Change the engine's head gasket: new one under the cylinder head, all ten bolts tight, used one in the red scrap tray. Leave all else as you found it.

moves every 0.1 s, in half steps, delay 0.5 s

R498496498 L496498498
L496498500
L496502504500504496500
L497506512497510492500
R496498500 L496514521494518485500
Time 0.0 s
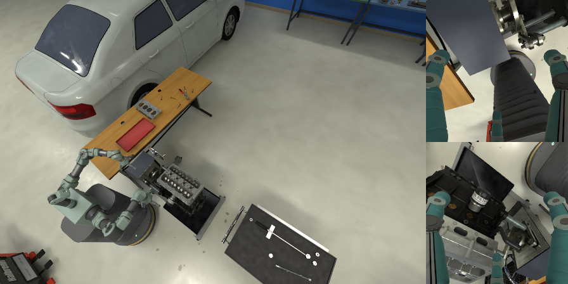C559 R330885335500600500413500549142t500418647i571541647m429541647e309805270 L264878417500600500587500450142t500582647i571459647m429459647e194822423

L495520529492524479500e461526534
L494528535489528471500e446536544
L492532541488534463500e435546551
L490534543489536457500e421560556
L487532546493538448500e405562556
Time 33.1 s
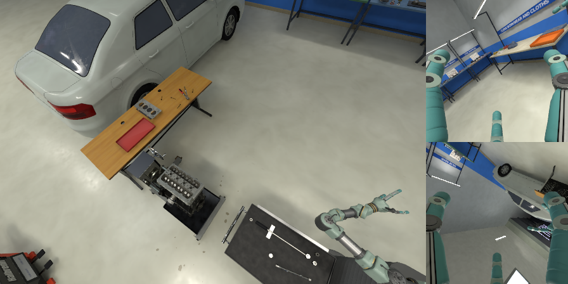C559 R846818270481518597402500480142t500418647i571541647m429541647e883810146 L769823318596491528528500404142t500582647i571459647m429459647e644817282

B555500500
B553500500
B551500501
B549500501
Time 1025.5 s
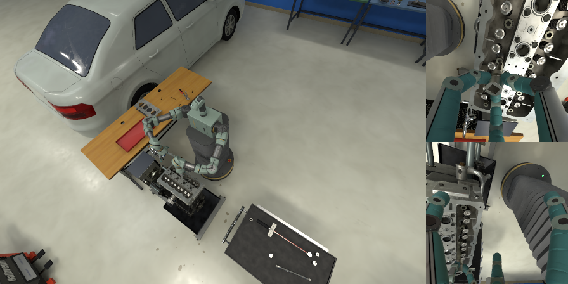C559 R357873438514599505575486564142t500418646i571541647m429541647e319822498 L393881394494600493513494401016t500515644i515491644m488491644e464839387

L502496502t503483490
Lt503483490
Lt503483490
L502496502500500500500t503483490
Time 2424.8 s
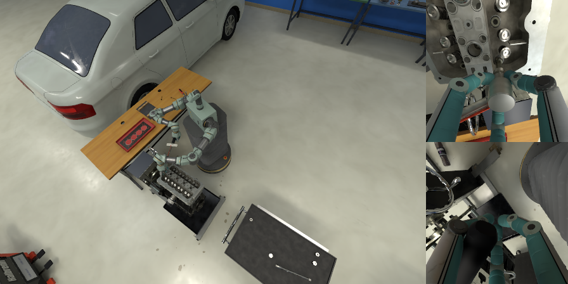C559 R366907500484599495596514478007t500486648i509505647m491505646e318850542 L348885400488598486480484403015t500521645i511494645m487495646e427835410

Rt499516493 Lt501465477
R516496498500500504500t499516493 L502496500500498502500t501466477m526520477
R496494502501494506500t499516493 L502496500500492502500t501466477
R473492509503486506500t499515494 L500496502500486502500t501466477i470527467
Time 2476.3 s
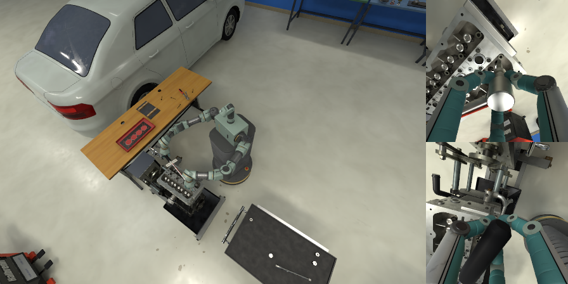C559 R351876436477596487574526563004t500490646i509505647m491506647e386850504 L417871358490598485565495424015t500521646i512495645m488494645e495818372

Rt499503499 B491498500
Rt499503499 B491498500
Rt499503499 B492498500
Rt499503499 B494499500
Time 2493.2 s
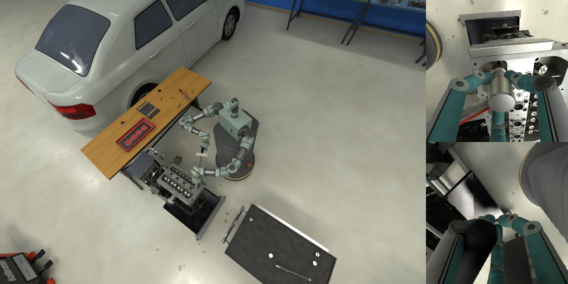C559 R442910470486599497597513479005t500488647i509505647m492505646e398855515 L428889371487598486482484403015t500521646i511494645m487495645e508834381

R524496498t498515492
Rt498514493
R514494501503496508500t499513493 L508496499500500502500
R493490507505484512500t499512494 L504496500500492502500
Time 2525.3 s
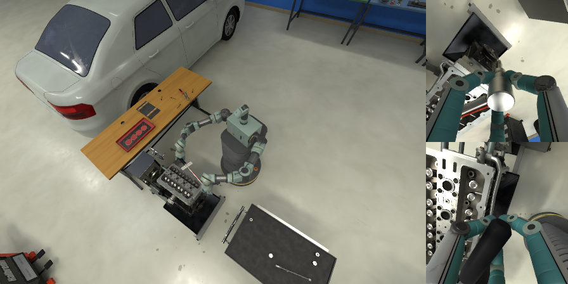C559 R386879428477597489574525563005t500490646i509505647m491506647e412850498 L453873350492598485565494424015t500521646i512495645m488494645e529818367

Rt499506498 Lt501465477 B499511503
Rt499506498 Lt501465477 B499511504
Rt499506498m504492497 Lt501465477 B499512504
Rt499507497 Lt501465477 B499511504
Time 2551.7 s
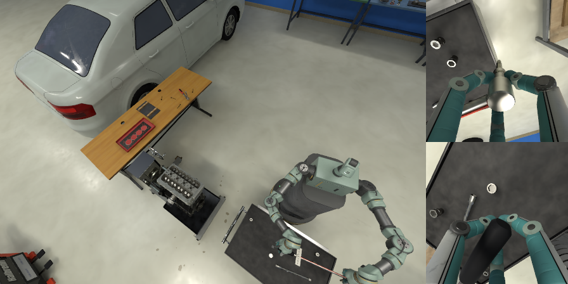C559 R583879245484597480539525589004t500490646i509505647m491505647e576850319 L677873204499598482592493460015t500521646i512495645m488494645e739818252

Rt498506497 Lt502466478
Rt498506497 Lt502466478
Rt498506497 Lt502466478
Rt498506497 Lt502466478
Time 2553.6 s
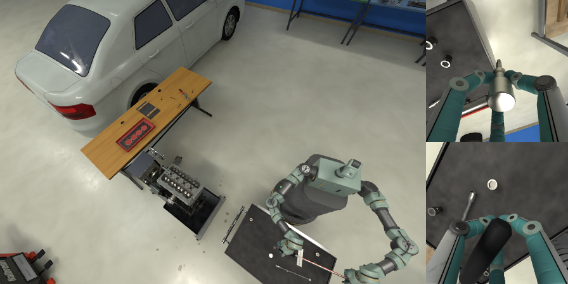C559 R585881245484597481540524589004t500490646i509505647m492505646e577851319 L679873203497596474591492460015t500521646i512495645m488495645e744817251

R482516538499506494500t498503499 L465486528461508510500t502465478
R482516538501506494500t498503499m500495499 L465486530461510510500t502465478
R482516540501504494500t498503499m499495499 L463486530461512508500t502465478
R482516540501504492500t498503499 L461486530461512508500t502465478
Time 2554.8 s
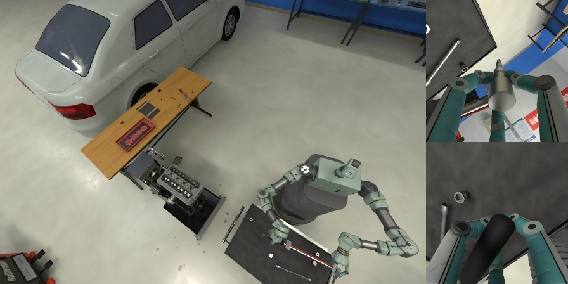C559 R574892264493598482548519585004t500491646i510506647m492503646e564860340 L659867214472553420586477454015t500521646i512495645m488495645e743820250

R484516540499504494500t499503499i497495498m500500501 L459484534463516512500t502465477
R484516540499504494500t499504498i497495498 L459484534463518512500t502465477
R484516538501504494500t499504498m500501500 L461484534463518512500t502465477e470528499
R486516536501504494500t499504498i497494498 L461484532463518512500t502465477e468524501
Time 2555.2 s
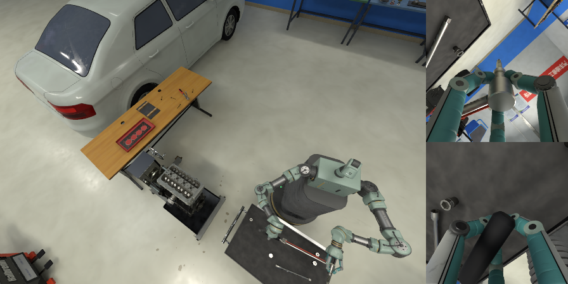C559 R571897271497598482551517584006t500490647i510507647m491503646e561863347 L651864219462532413583471453015t500521646i512495645m488495645e737825250

R485514534501504494500t499504499 L463484532463518512500t502465477e466522504
R487514533501504494500t499504499i497493498 L465486530465520512500t502465477
R487512533501502494500t499504499i497493498 L467486530465520514500t502465477i467524468
R489510531501502494500t499504498i498492498m500501500 L467484530467520513500t502465477
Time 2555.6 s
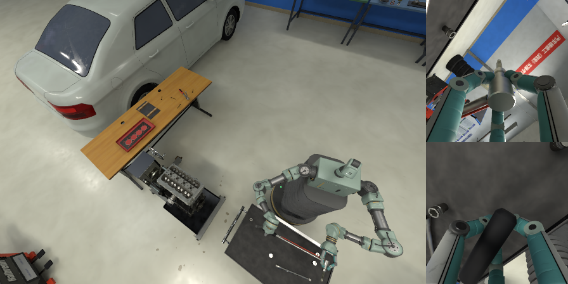C559 R567901277500598482554515583006t500489647i509507647m491504647e560866355 L643862224451510413580466451015t500521646i512495645m488495645e732831249

R491510529t498504498 L469484529465520514500t502465477
R491508527502502496500t498504498 L469484529467522513500t502465477
R493506527502502496500t498504498i497492497 L472488525467522515500t502465477e469510507
R493506525502502496500t498504498 L474488525469522515500t502465477
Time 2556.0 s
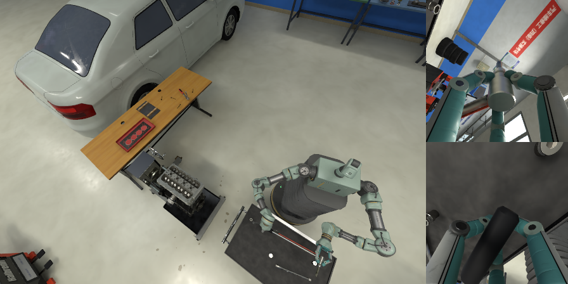C559 R565904282504598482557512581005t500489647i509507647m491504647e559868360 L636859229443491418578461450015t500521646i512495645m488495645e727834250

R494506523t498504498 L476488523469522515500t502465477
R496506519502500498500t498504499 L478488522469522515500t502465477
R498506516502500498500t498503499 L484492520470520517500t502465477
R499514510t498503499i498495498 L492506515470520519500t502465477
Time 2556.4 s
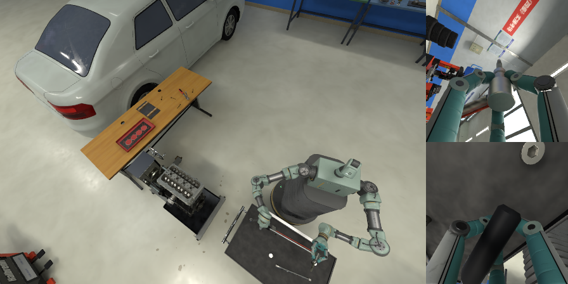C559 R563907287507598483558510581005t500490647i509506647m491505647e558868365 L630857234435471430575457450015t500521646i512495645m488495645e723838250

R501524506t498503499 L497520508474518519500t502465477e486562505
R502528504t498503499 L502528504481512512500t502465477e492558505
R502526504t499503499i498496499 L504526502t502465477e496542504
R502518502t499503499i498497499 L504518504t502465477e502526502
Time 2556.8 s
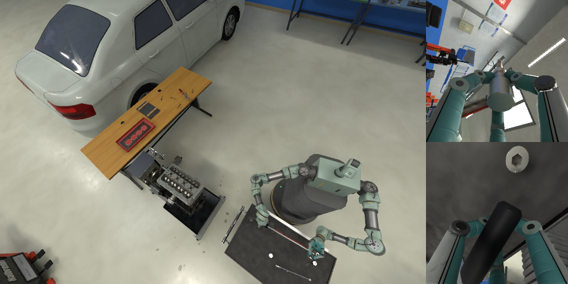C559 R561909291510598483560508580003t500491646i509504646m491505647e557869370 L624855238430451448572453448015t500521646i512495645m488495645e718841252

R502512502t499503499i499497499 L504512504t502465477e502524502
Rt499502499 Lt502465477
Rt499502499 L504498500t502465477
Rt499502499 Lt502465477
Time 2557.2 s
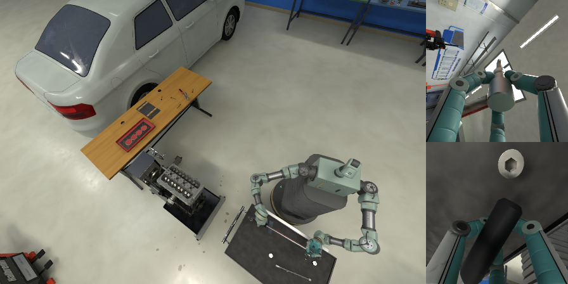C559 R561914292511598484560507580003t500491647i508504646m491505647e558871371 L623859240431438462571453448015t500521646i512495645m488495645e717850252

Rt499502499i500497499 Lt502465477
Rt499502498 Lt502465477
Rt499502498 Lt502465477
Rt499502499 L502494502500502500500t502465477
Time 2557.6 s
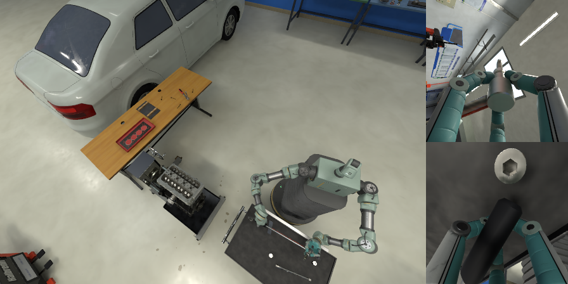C559 R561917292510598484560507580003t500490647i508504646m491505647e558872371 L623861240431438463571452449015t500521646i512495645m488495645e718853252

Rt499502499i501498500 L504494502t502465477
Rt499502500 L506494499t502465477
Rt499502499 Lt502465477
Rt499502499 Lt502466477i467524467
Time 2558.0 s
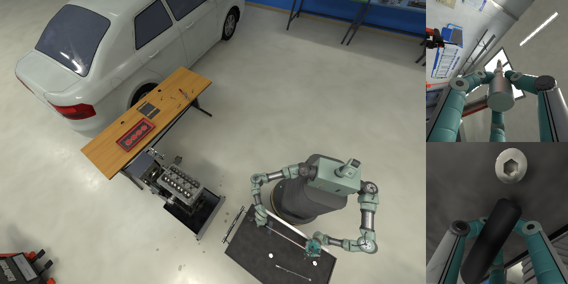C559 R561917292510598484560507580003t500490646i508504646m491505647e558873371 L623862240431438463571452449015t500521646i512495645m488495645e718853252

Rt499502499i501498500 Lt502466477
Rt499502499i501499500 L504494502t502466477
Rt499501499i502499500m499501500 Lt502466478m525523477
Rt499491500i511504500m492505500 Lt502466478
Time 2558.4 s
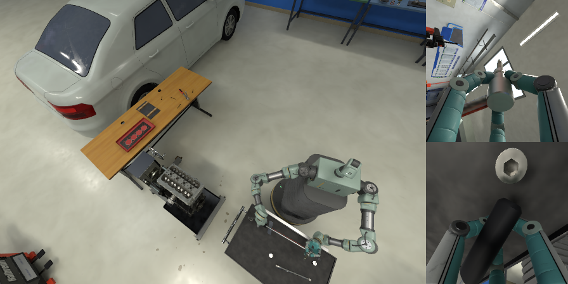C559 R561917292510598484560507580004t500490646i508504646m491505647e558873371 L624862240431438463571452448015t500521646i512495645m488495645e718853252

Rt500480500i520509500m485509500 Lt502466478
Rt500477499i523512499m484509500 Lt502466478
Rt500482498i520510498m489506500 Lt502466478
Rt500494500i512506499 Lt502466478
Rt500502501i499500501 Lt502466478
Rt500505501i493498501 Lt502466478
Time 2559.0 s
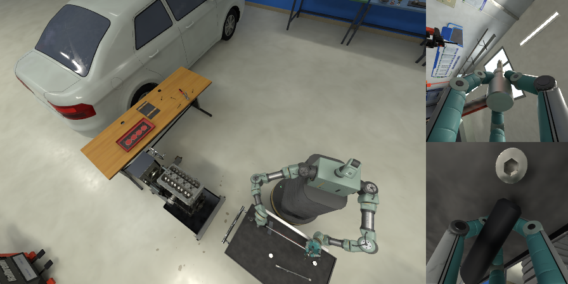C559 R561917292510598484560507580014t500484646i513507646m487507646e558872371 L624862240431438463571452448015t500520645i512495645m488494645e718853252

Rt500504501i491497502 Lt502466478m524524477
Ri493498501 Lt502466478
Rt500501500 Lt502466478
Lt502466478
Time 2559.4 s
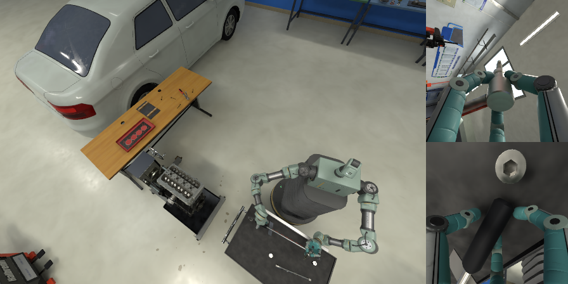C559 R561917292510598484560507580053t500465646i534518645m474515647e558872371 L624862240431438463571452448015t500520645i512495645m488494645e718853252

L504494502500500500500t502466478
Lt502466478
L502494502500500498500t502466478i467523467
Ri501500500 L502494502500500498500t502466478
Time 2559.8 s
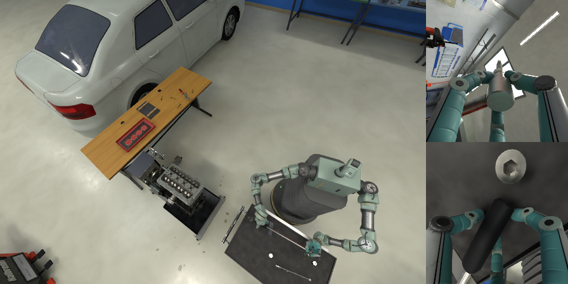C559 R561917292510598484560507580044t500469647i526515647m474515647e558872371 L624862240431438463571452448015t500520645i512495645m488494645e718853252

L502494502498500498500t502466478
Lt502466478
Ri502501500 Lt502466478e504506500
R500488504 Lt502466478
R497474508 Lt502466478
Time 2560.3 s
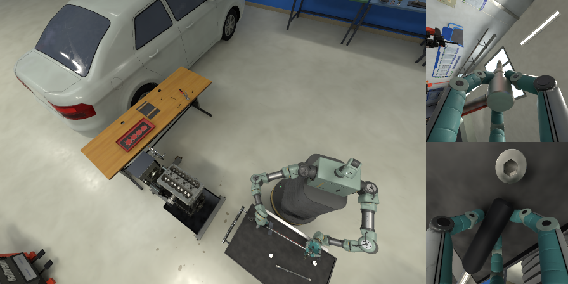C559 R561917292510598484560507580043t500470646i524515647m474515647e558872371 L624862240431438463571451448015t500520645i512495645m488494645e718852252

R495462511 Lt502466478
R493454513 Lt502466478
R493446513 Lt502466478
R493432515 Lt502466478
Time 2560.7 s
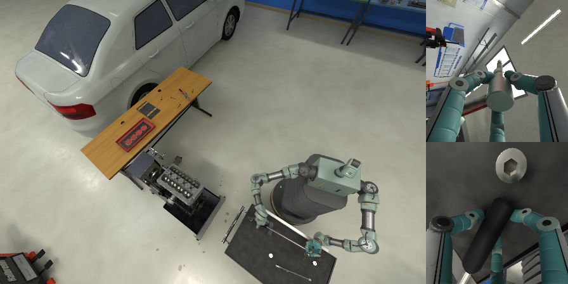C559 R561917292510598484560507580043t500470646i525514647m474515647e558872371 L624861240430438464570450449015t500520645i512495645m488494645e718852252

R497422512 Lt502466478
R501414508500500498500 Lt502466478
R517412492501498492500 Lt502466478
R534410474503498486500 Lt502466478
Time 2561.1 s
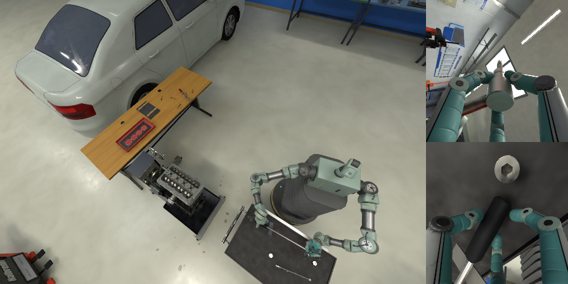C559 R560912293510598484560507580045t500469647i526515647m474515647e557870372 L624862240430438464570450449015t500520645i512495645m488494645e719853252

R554408454502496482500 Lt502466478
R566404443502494478500 Lt502466478
R572406438501494476500 Lt502466478
R574412436501494476500 Lt502466478
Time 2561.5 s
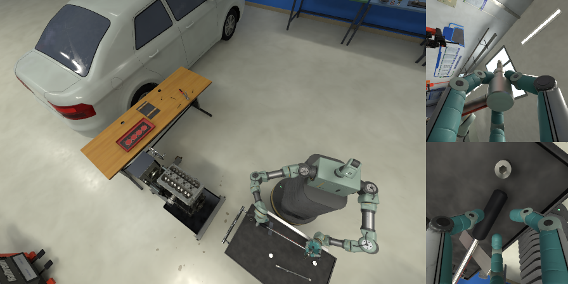C559 R559900295510598484560507580045t500470647i526515647m474515647e555863372 L624862240430438464570450449015t500520645i512495645m488494645e719853252

R574426436501494476500 Lt502466478
R572442436501494476500 Lt502466478
R570458436501494474500 Lt502466478i466523467
R570470436501494474500 Lt502466478
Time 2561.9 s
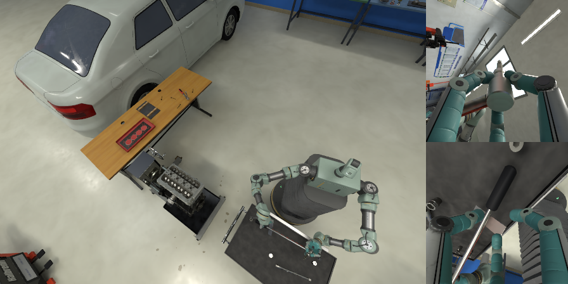C559 R566885289520597485558500581045t500470647i526515647m474515647e555855363 L624862240430438464570450449015t500520645i512495645m488494645e719853252

R570476436501494474500 Lt502466478
R570478438501494476500 Lt502466478
R561488451500496482500 Lt502466478
R547506471501498490500 Lt502466478
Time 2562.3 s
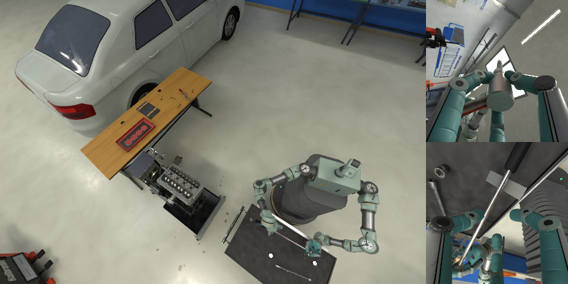C559 R580871276537592488554490583045t500470647i526515647m474515647e560846345 L624862240430438464570450449015t500520645i512495645m488494645e719853252

R533522489500500496500 Lt502466478
R524530498 L502494502t502466478
R518522500 Lt502466478
R512512501 Lt502466478
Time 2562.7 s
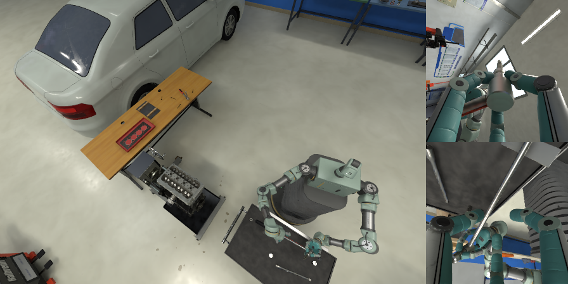C559 R590867266549586490549482585045t500470647i526515647m474515647e564845336 L624862240430438464570450449015t500520645i512495645m488494645e719853252

Lt502466478
Lt502466478
Lt502466478
Ri499499500m501500500 Lt502466478
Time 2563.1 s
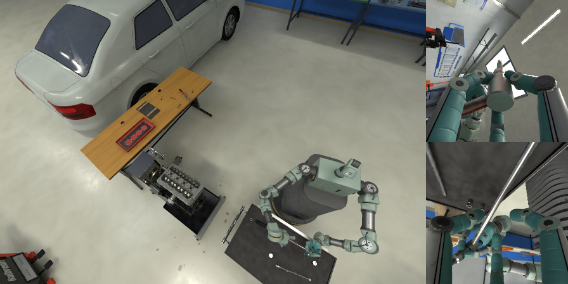C559 R597870262553584491547479585045t500470647i526515647m474515647e567848332 L624862240430438464570450449015t500520645i512495645m488494645e719853252

R508504501t500505500i496497500m504498500 Lt502466478
R516516500498500502500 Lt502466478
R522526500t500505500i496498500m504497500e511534489 Lt502466478
R526530499496500504500t500501500i499499500m501499500e511536489 Lt502466478
R524528498t500509497i488493495m512493495 Lt502466478
R520522498t500502500i498499500m502499500 Lt502466478
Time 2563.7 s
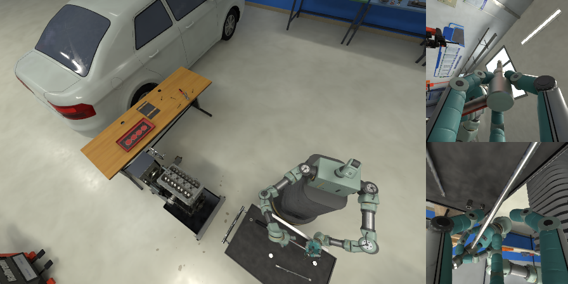C559 R598872261554584491547479585044t500470646i526515647m474515647e567850332 L624862240430438464570450449015t500520645i512495645m488494645e719853252

R516516500t500508497i490494496m510494496 Lt502466478
R514514501t500498501i502501502m498501502 Lt502466478
R510510501i503502502m497502502 Lt502466478
Rt500496502 Lt502466478i466523466
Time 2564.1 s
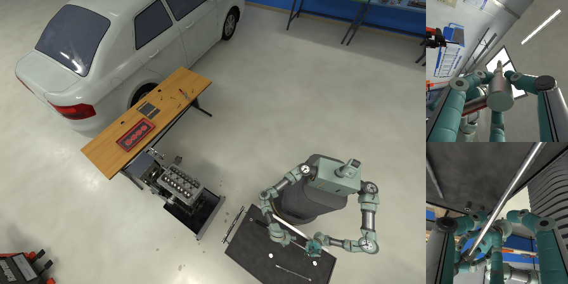C559 R602877261552585490548481586030t500476646i520511646m480511646e568856332 L624862240430438464570450449015t500520645i512495645m488494645e719853252

Ri503502501m497502501 Lt502466478
R504498502 Lt502466478
Lt502466478
Ri499500500m501500500 Lt502466478
